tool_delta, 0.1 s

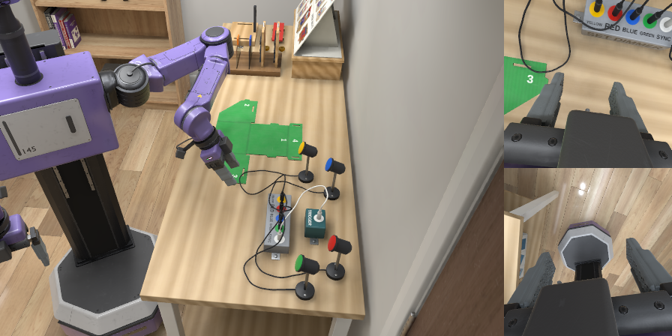R -477 765 494, 0 100 0, -91 0 -42, 94. L -58 876 876, 46 89 -4, -9 0 -100, 60. Base. Camera 1013, 0 70 71, 100 0 0

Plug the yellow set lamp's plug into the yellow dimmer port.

done
